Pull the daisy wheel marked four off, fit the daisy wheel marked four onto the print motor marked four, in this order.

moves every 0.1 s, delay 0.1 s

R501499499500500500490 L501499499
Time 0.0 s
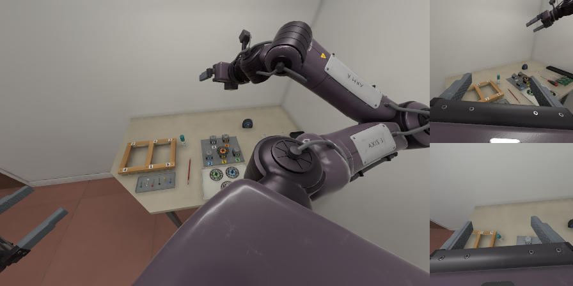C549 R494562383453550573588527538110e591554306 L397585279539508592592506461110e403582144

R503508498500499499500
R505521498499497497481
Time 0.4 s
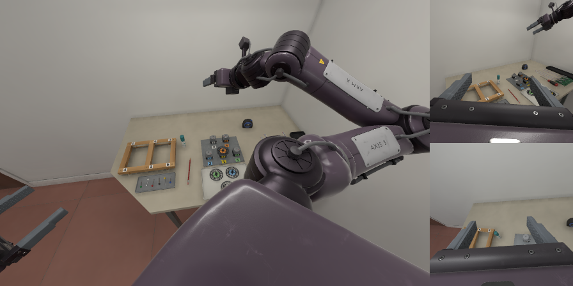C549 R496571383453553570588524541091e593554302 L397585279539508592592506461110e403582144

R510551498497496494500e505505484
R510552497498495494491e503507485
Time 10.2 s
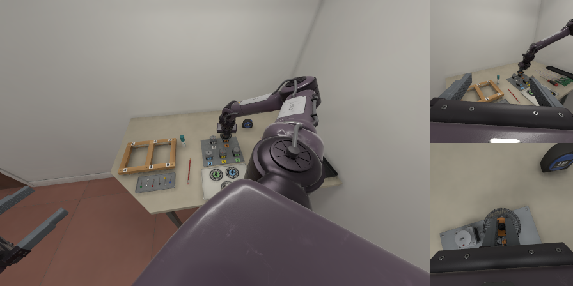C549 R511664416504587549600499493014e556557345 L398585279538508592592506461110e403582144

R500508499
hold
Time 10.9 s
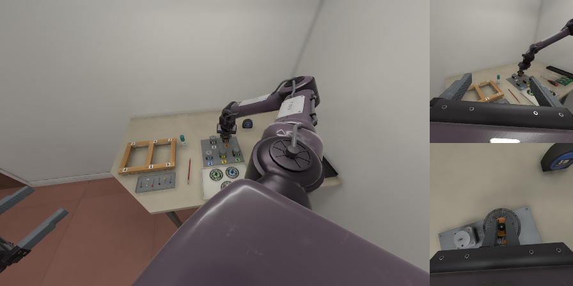C549 R511665415504587549600499493014e556557345 L397585279539508592592506461110e403582144

hold
hold
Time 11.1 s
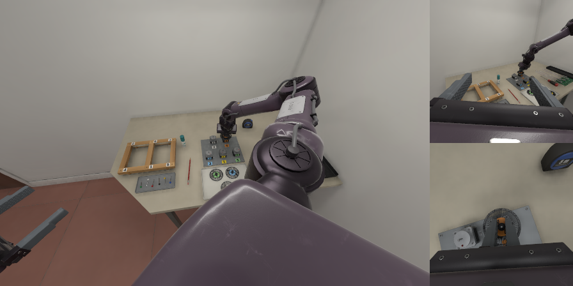C549 R511665415504587549600499493014e556557345 L398585279539508592592506461110e403581144

R500499499
R500500499500500500522
R500501499
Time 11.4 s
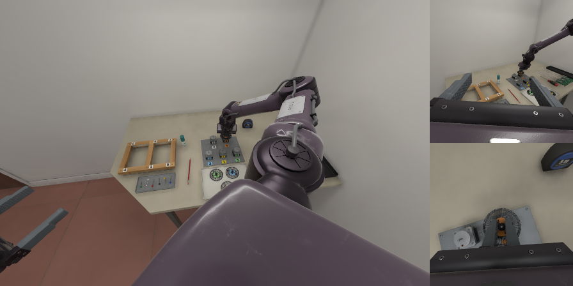C549 R511665415504587549600499493014e556557345 L398585279539508592592506461110e403582144

hold
hold
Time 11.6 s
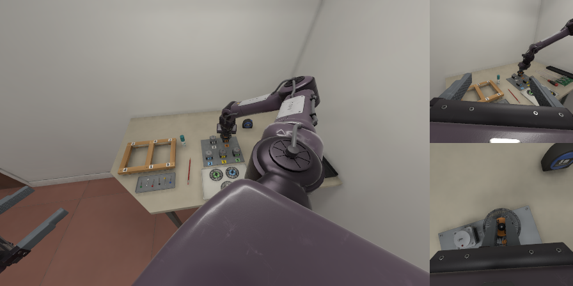C549 R511666415504587549600499493028e556557345 L398585279539508592592506461110e403582144

hold
hold
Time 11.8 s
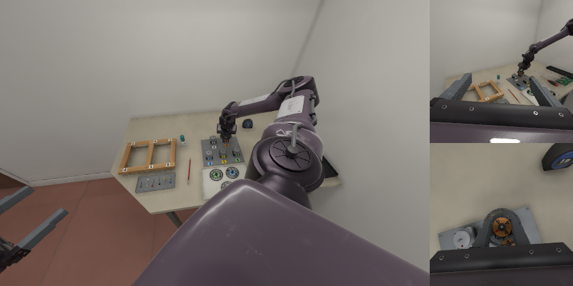C549 R511666415504587549600499493036e556557345 L398585279539508592592506461110e404582143

R500497498500500500508
R500490497
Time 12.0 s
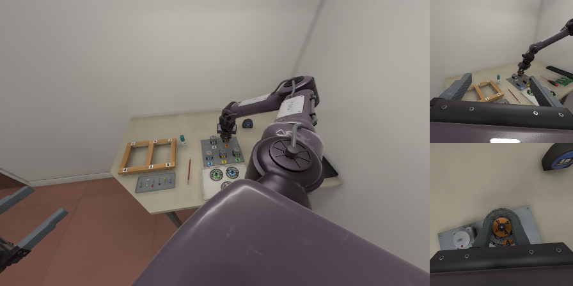C549 R511666415504587549600499493043e556557345 L398585279539508592592506461110e404581143

R500481496
R500470490
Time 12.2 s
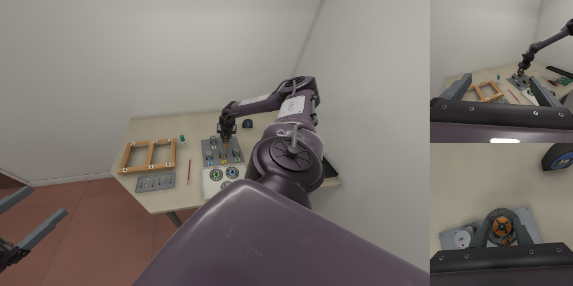C549 R511663414504587548600499493044e559557343 L398585279539508592592506461110e404581143

R499462483
R499460477
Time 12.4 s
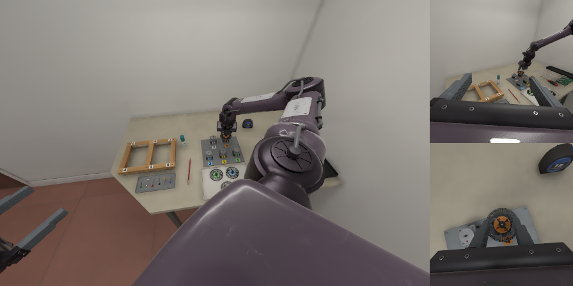C549 R511656412504587548600499493044e564557340 L398585279539508592592506461110e404581143

R499464473
R498471475
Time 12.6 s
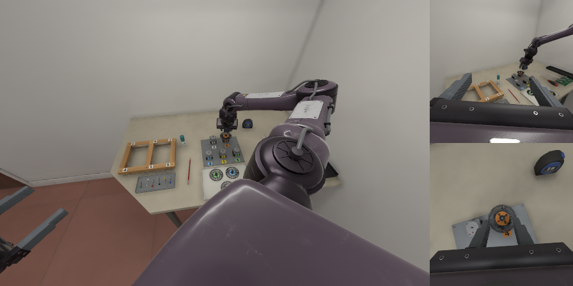C549 R511647407504587549600500493044e569557336 L398585279539508592592506461110e403581143

R498479480
R499489488
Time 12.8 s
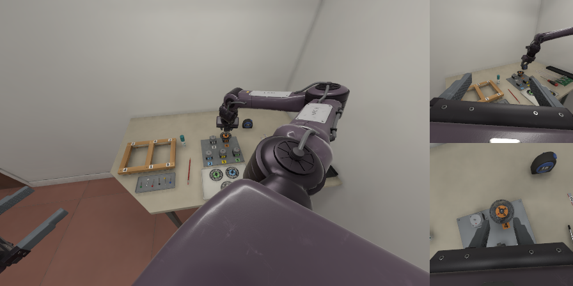C549 R510642402504587549600500493044e571557335 L398585279539508592592506461110e403582144

hold
hold
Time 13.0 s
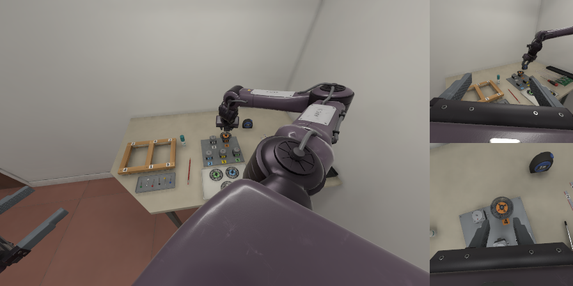C549 R510640400504587549600499493044e572557334 L398585279539508592592506461110e403582144

hold
R501499498
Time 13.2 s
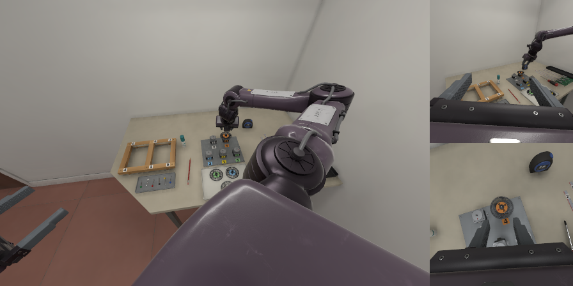C549 R510640400504587548600499493044e572557334 L398585279539508592592506461110e403582144

hold
hold
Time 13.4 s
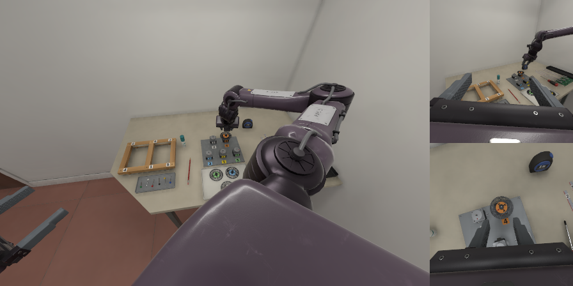C549 R510640400504587548600499493044e572557334 L398585279539508592592506461110e403582144

hold
hold
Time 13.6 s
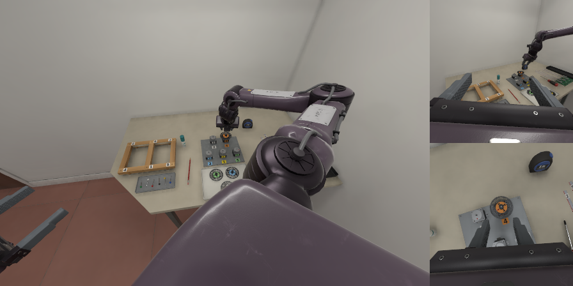C549 R510640400504587548600499493044e572557334 L398585279539508592592506461110e403582144

hold
hold
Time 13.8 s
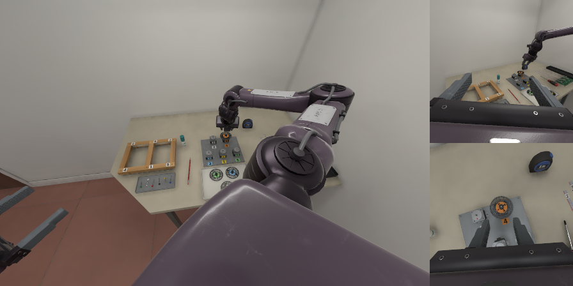C549 R510640400504587548600499493044e572557334 L398585279539508592592506461110e403582144

hold
hold
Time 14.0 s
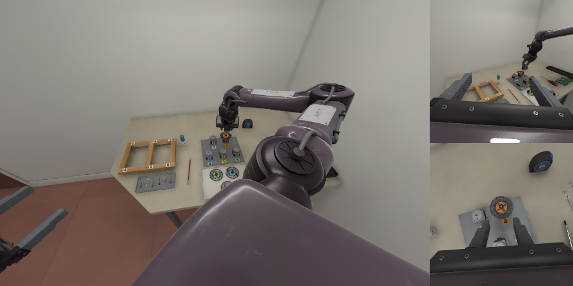C549 R510640400504587548600499493044e572557334 L398585279539508592592506461110e403582144

hold
hold
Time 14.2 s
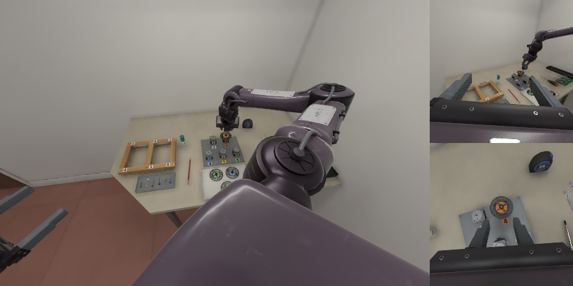C549 R510640400504587548600499493044e572557334 L398585279539508592592506461110e403582144

done
